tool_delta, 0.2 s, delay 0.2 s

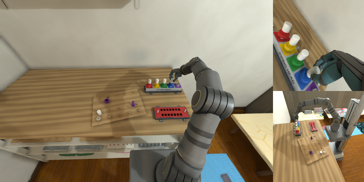R 268 478 584, -3 100 1, -34 -3 94, 14, tips 13 25 104, 21 53 106, 5 51 105. Base. Camera 583, 0 72 70, 100 0 0

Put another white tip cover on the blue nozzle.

R500500496500500499502t500499500i500501500m500502500 B500500500
